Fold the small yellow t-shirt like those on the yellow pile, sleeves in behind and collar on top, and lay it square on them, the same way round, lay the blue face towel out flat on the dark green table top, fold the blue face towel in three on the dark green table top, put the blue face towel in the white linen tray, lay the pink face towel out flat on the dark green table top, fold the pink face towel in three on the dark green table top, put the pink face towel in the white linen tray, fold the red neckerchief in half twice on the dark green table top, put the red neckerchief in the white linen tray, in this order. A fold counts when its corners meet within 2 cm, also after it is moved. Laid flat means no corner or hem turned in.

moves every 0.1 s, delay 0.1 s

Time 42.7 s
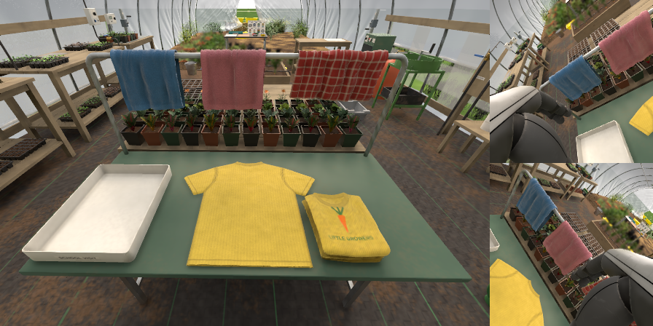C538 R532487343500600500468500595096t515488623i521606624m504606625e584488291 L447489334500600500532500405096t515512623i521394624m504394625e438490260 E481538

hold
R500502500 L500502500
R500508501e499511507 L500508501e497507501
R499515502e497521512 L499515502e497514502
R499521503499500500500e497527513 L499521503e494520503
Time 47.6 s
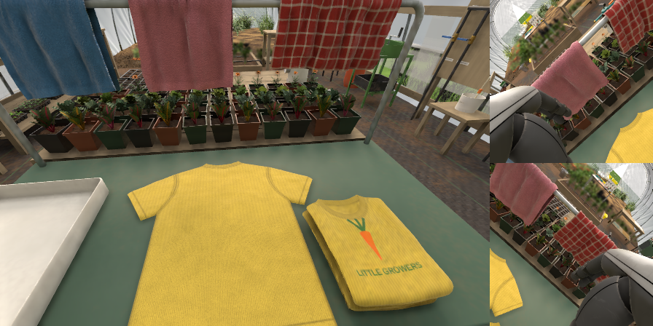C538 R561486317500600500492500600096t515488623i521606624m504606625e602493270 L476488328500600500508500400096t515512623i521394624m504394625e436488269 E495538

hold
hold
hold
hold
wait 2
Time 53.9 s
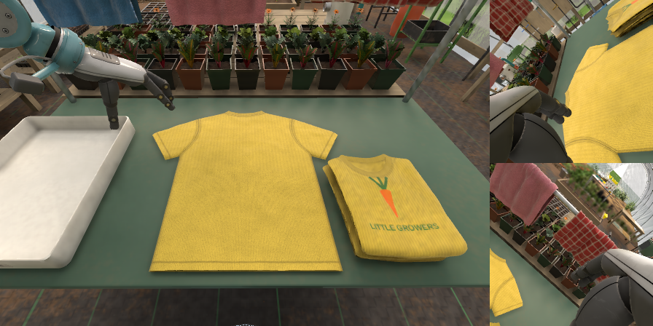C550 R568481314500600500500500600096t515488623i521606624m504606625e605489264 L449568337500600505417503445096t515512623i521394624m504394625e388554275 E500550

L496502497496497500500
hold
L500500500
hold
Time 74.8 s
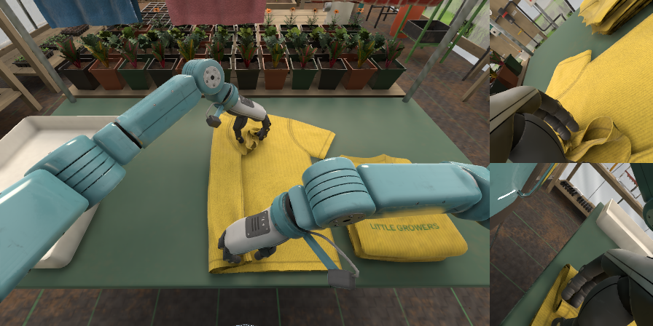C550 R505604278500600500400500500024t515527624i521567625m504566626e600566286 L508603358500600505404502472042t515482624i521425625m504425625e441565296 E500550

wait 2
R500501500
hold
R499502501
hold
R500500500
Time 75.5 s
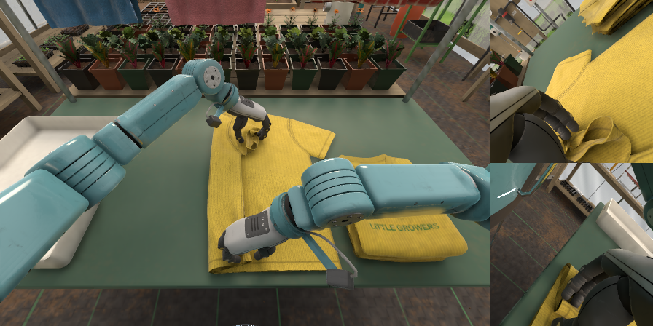C550 R504605278500600500400500500024t515527624i521567625m504566626e600566285 L508603358500600505404502472042t515482624i521425625m504425625e441565296 E500550

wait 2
Rt500502500i500499500m500496499 Lt500497500i500503500m500503500
Rt500504500i500497500m500494499 Lt500494500i500505500m500505500
Rm500495500 Li500505500
Rt500504500i500497500m500496500 Lt500495500i500505500m500505500
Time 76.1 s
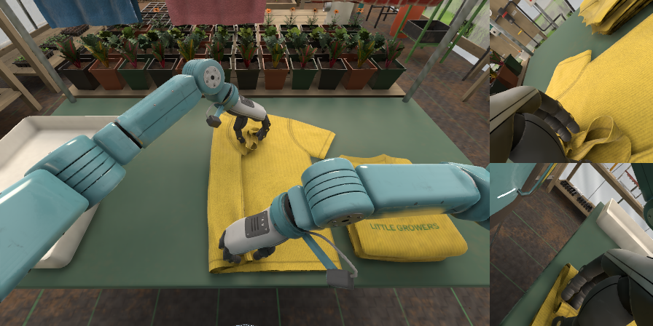C550 R504604278500600500400500500019t515529624i521565625m504562625e600566285 L508603358500600505404502472035t515478624i521428625m504429625e441565296 E500550

Rt500504500i500497500m500496500 Lt500496500i500505500m500505500
Rt500504500i500497500m500495500 Lt500496500i500505500m500505500
Rt500504500i500496500m500495500 Lt500496500i500505500m500505500
Rt500504500i500496500m500495500 Lt500496500i500505500m500505500
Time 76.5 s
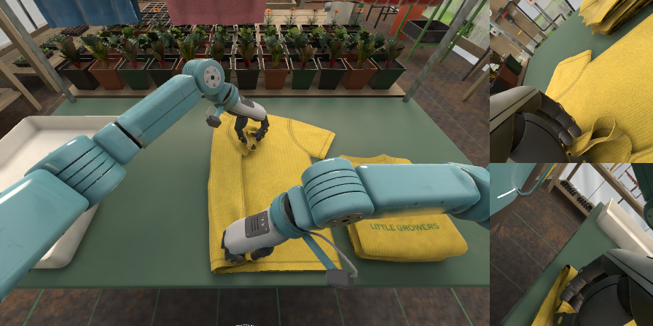C550 R504604278500600500400500500010t515534624i521562625m504557625e600566285 L508603358500600505404502472024t515473624i521434625m505434625e441565296 E500550

Rt500504500i500496500m500495500 Lt500496500i500505500m500505500
Rt500504500i500496500m500495500 Lt500496500i500505500m500505500
Rt500504500i500496500m500495500 Lt500496500i500505500m500505500
Rt500504500i500495500m500494500 Lt500495500i500505500m500505500
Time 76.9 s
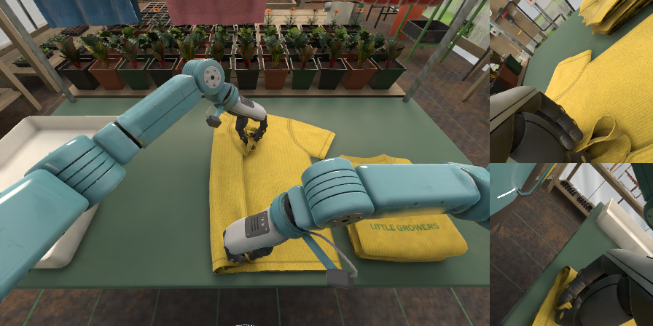C550 R504604278500600500400500500001t515538624i521557625m504551626e600566285 L508603358500600505404502472013t515469624i521440626m505440625e441565296 E500550

Rt500505500i500495500 Lt500495500i500506500m500505500
Rt500506500i500495500 Lt500495500i500506500m500505500
Rt500507499i500494499 Lt500495500i500506500m500505500
Rt500503499i500493499 Lt500495500i500506499m500506500
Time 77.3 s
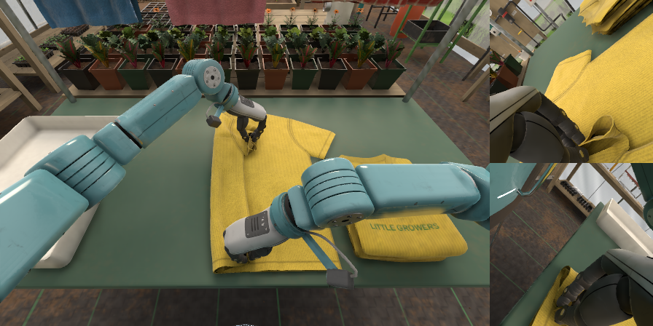C550 R504604278500600500400500500000t515539626i522553626m503549627e600566285 L508603358500600505404502472002t515463625i521447626m505446626e441565296 E500550

Rt500510496i499494497m501495497 Lt500495500i500506499m500506500
Rt502523491i498486494m501491495 Lt500493499
Rt503535484i497481490m502488493 Lt500493499i500503499m500501499
Rt504539482i497479489m502488493 Lt501483494i499510496m500505497
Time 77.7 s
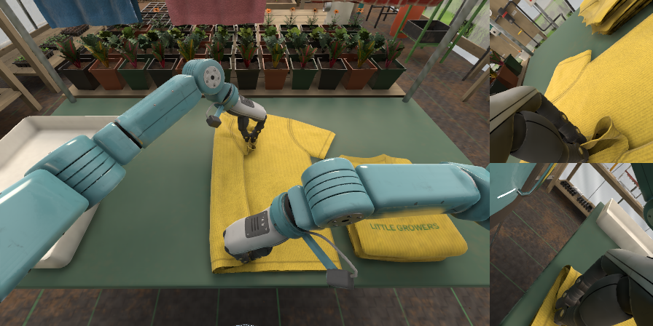C550 R504604278500600500400500500000t515538626i522550625m503547626e600566285 L508603358500600505404502472000t515463626i522449626m504451626e441565296 E500550

Lt503472488i497518492m500509495
Lt504463482i496524488m501512493
hold
hold
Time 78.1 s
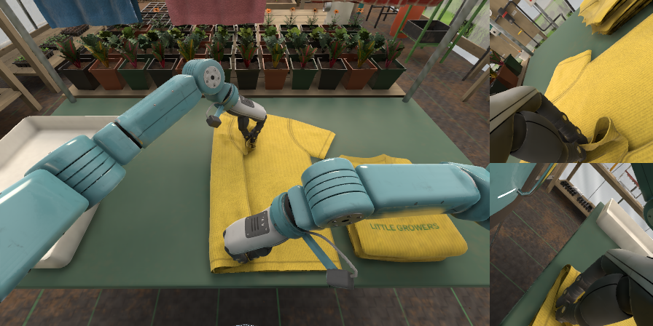C550 R504604278500600500400500500000t515541625i521552626m503546625e600566285 L508603358500600505404502472000t513460625i522451625m503453625e441565296 E500550

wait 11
L500499500
R498496500 L500497500
R496492499500500499500 L500494500
R493488499 L500491500
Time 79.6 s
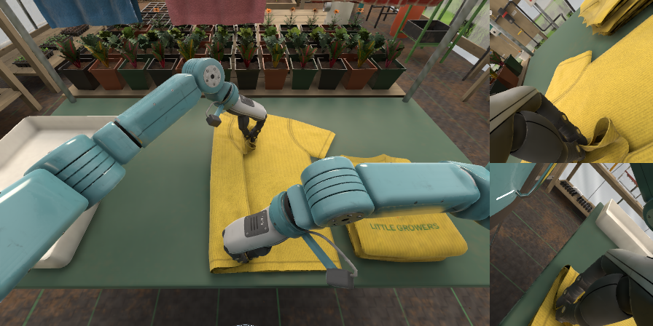C550 R504603278500600500400500499000t515541625i521552626m503546625e599566286 L508602358500600505404502472000t513459625i522451625m503454624e440564296 E500550

R490485499 L500489501
R486485499 L500489501
R484488499 L499489500
R483490498 L499489500
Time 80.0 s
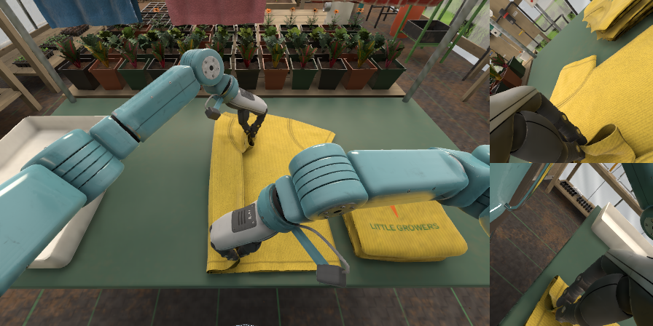C550 R499597277501600500400501499000t515541625i521552626m503546625e594563290 L508598358500600505404502472000t513459625i522451625m503454624e441562297 E500550

R483492498 L499490501
R483494499 L499492501
R484496499501499500500 L499493500
R487497499 L499494500
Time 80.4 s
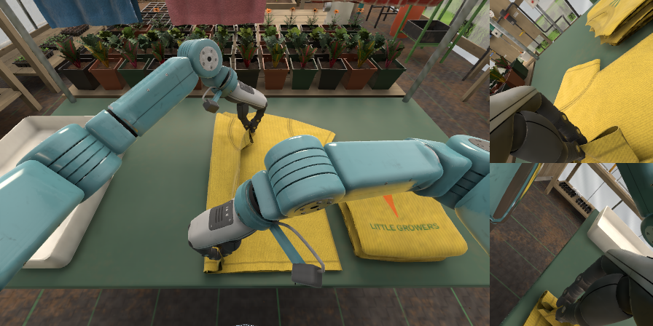C550 R492594277501600500400501499000t515541625i521552626m503546625e585562294 L507594358500600505404502472000t513459625i522451625m503454624e440560297 E500550

R491498499 L499496501
R495499500
hold
hold
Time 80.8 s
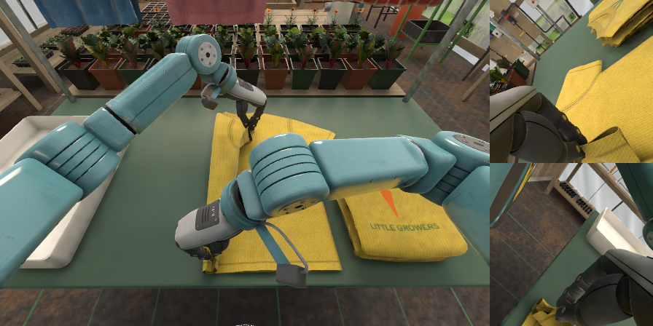C550 R488593276501600501400501499000t515541625i521552626m503546625e580561295 L507593359500600505404502472000t513459625i522451625m503454624e440560298 E500550

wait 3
R497499500 L496494500
R494497500 L491487500
R490496500500501501500 L486480500500501500500
R489495500 L483478501
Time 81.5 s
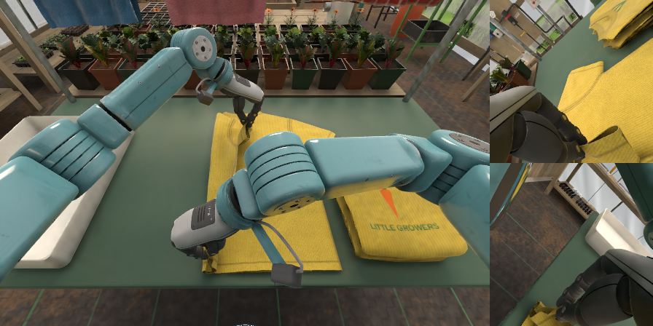C550 R487593276501600501400501499000t515541625i521552626m503546625e579561296 L505589359500600505404502472000t513459625i522451625m503454624e439559298 E500550

R488495500 L480476502500500501500
R488496499499500500500 L479477501
R488497500 L477479501
R489498500500500501500 L477481502e485488500
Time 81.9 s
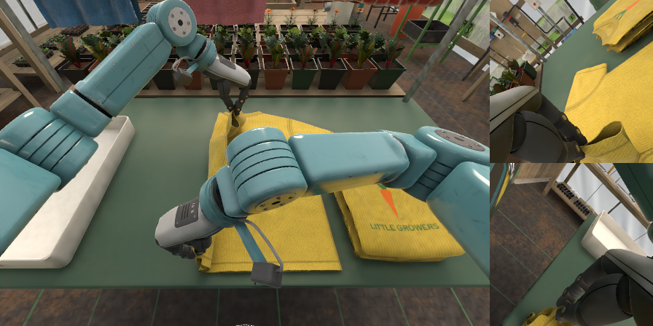C550 R482591276500600500400500500000t515541625i521552626m503546625e574560297 L496579359499600505404501472000t513458624i522451625m503454624e434554298 E500550

R491499500500500502500 L480484502
R496500500500500504500 L488489501501500502500
R505501500500500506500 L505499500501500503500
R513503500500500507500 L521508500501500504500
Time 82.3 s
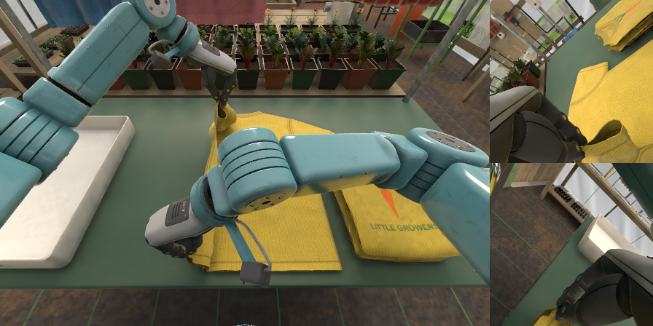C550 R479591276496600500400496499000t515541625i521552626m503546625e572561297 L489573360498600506404500472000t512458624i522451625m503454624e429550298 E500550

R517504500500500507500 L529513499501500504500
R517504500500500507500 L529515499502500504500
R516505500500500507500 L527517499502500504500
R515506500500500508500 L525519498502501504500i496523488
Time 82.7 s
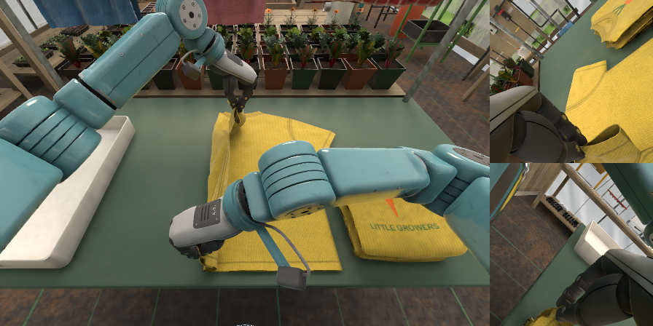C550 R485592276485599500401485499000t515541625i521552626m503546625e583566293 L501579359492599508404494472000t512458624i522451625m503454624e436551299 E500550

R515508500500500508500 L522522498503501504500
R513510500500500508500 L519525498503500505500
R512511500500500508500 L517527498503500505500
R512513500500500508500 L516527498503500505500
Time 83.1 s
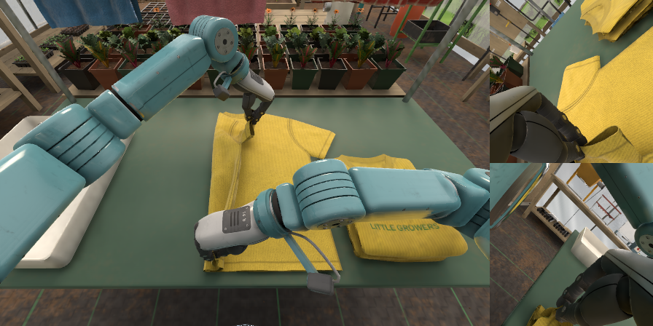C550 R490596276473596500404473499000t515541625i521552626m503546625e595571286 L509589359485598512405489472000t512458624i522451625m503454624e444553299 E500550

R510514500500500509500 L513526499502500506500
R509513500500500509500 L511525499501500507500e516499499
R507511501500500508500 L507520499500500506500e512496500
R504508501500500506500 L504513500500500504500e508496500
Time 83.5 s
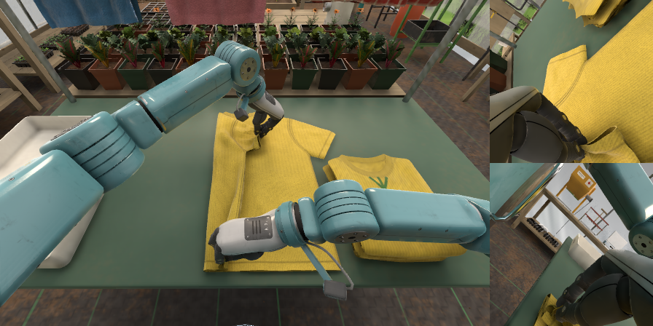C550 R494601276461592500408461499000t515541625i521552626m503546625e605575276 L514600358476596514406481472000t512458624i522451625m503454624e451555298 E500550

R501504500 L501506500e504498499
L500502500
R500501500
hold
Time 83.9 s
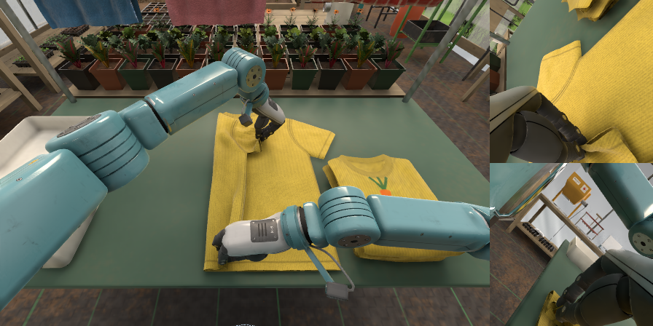C550 R495602276458591500409458499000t515541625i521552626m503546625e608576273 L515603358474596514406478472000t512458624i522451625m503454624e453555298 E500550

hold
hold
hold
R497497500 L496494501499500498500
R493494500499500499500 L491487501499500496500
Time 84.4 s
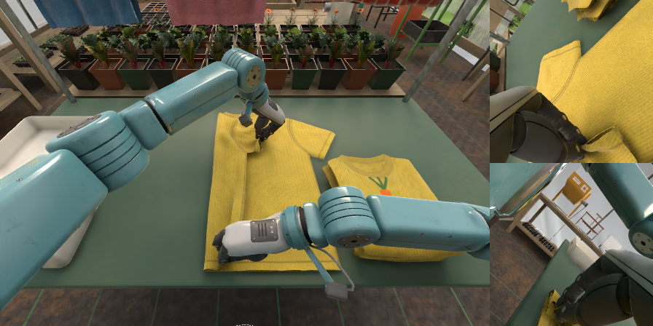C550 R495603276458591500409458499000t515541625i521552626m503546625e608576273 L515602358474596514406479472000t512458624i522451625m503454624e453555298 E500550

R489492500499500497500 L485481502499500494500
R486492500500500496500 L482478502498500493500
R485492500500500496500 L479478502497500493500
R486494500500500496500 L477479502498500493500
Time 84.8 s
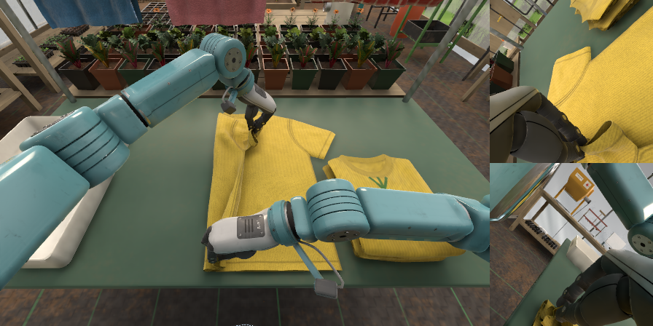C550 R490599276462592499408462500000t515541625i521552626m503546625e603577277 L509594359483598511405487473000t512458624i522451625m503454624e446554299 E500550

R486496500500500496500 L475481502498499493500
R486498500500500497500 L474483501498499494500
R486500500500500497500 L473485502498500495500
R487502500 L472487502498500497500
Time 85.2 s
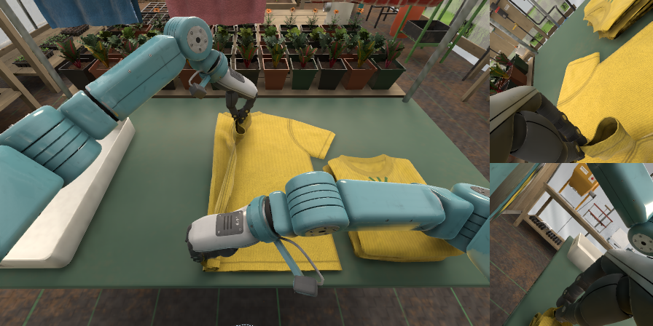C550 R484598276467594499406467500000t515541625i521552626m503546625e594577283 L498586360492599509404495472000t512458624i522451625m503454624e435554299 E500550

R487502500500500498500 L472488502499500498500
R488502500500500497500 L472489502499500498500
R488502500500500497500 L471489501499500497500
R488502500500500498500 L474491501499500497500e482496497
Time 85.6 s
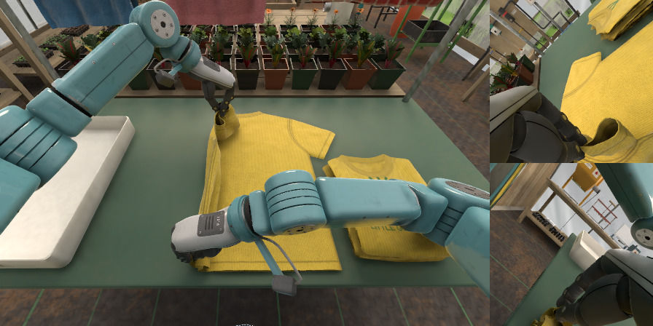C550 R479599276471596499404471499000t515541625i521552626m503546625e587577286 L486581360496600507404498472000t512458624i522451625m503454624e427553297 E500550

R494502500 L489496500499500499500
R500501500 L507501500500500502500
R505501500500500501500 L521506499501500503500
R507500500500500502500 L528509498501500504500
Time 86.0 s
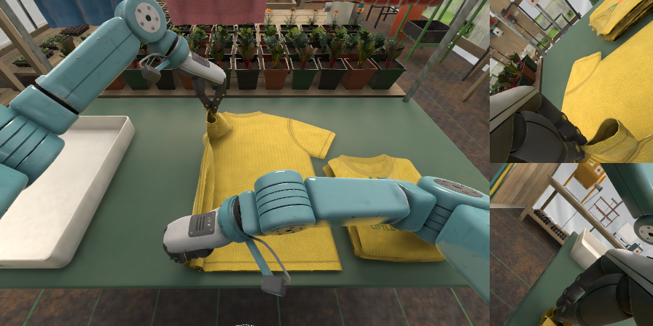C550 R477599276472596499404472500000t515541625i521552626m503546625e583578287 L484580360497600507404499472000t512458624i522451625m503454624e423552297 E500550

R508500500500500502500 L529511498502500504500
R508500500500500502500 L529512498502500504500
R507501500500500502500e512498496 L526517498502500505500
R507502500500500503500e512499496 L523520498503500505500
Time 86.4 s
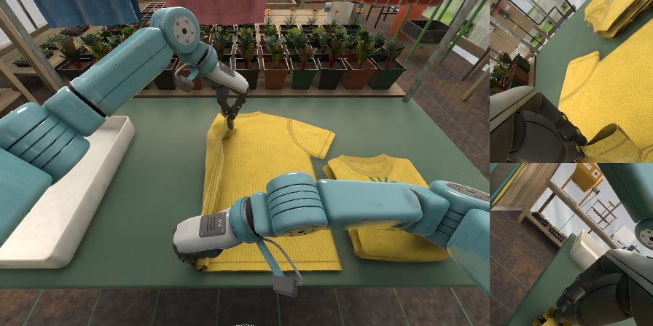C550 R480600276469595499405469500000t515541625i521552626m503546625e587578285 L496585360490599509404493472000t512458624i522451625m503454624e431552298 E500550

R507503500 L520523498504501505500
R506504500500500502500 L518525499503501506500
R505503500 L515524500502500507500
R504504500 L512523499501500507500
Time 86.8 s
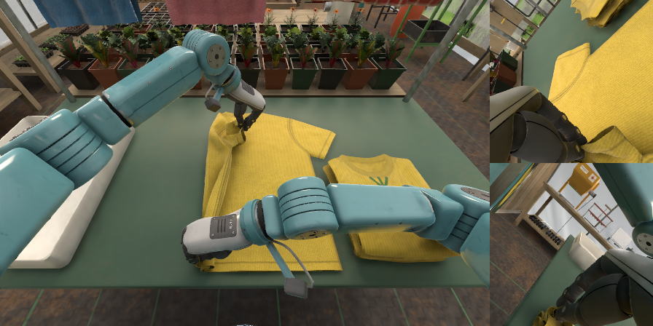C550 R483601276466594499406466500000t515541625i521552626m503546625e592578283 L504595359482597513405486473000t512458624i522451625m503454624e439555299 E500550

R503504500 L508519499501500505500
R502503500 L504514499500500504500
L501507500
hold
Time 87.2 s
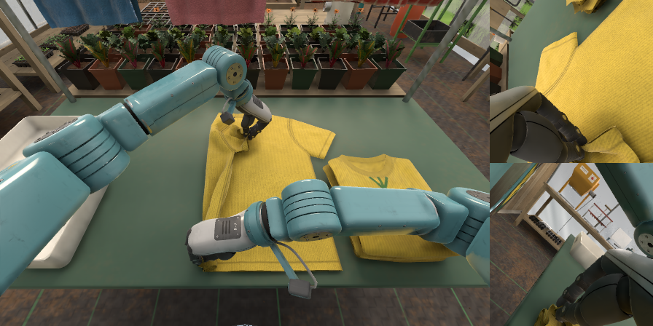C550 R484602276466594499406466500000t515541625i521552626m503546625e594578282 L506602359474596514406479472000t512458624i522451625m503454624e445557298 E500550

hold
R499497500500500499500 L498493500500500498500
R499493500500500497500 L495486501500500497500
R499489500500500495500 L491479501499500496500
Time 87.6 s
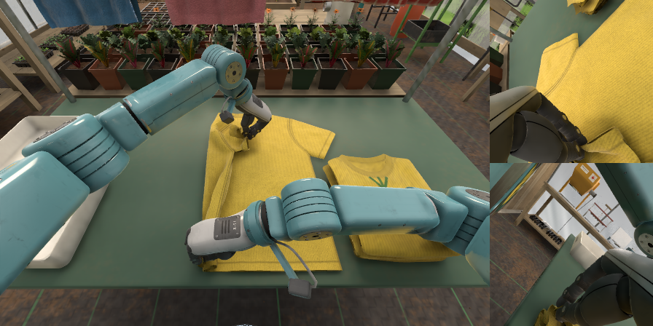C550 R484601276467594499406467500000t515541625i521552626m503546625e593578282 L506600359476596514406480472000t512458624i522451625m503454624e445556298 E500550

R499487500500500494500 L488476501498499495500e484490501
R499486500500500494500 L486473501498499494500
R498485500501500494500 L485473502498500493500
R498486500500500493500 L484474502498500493500
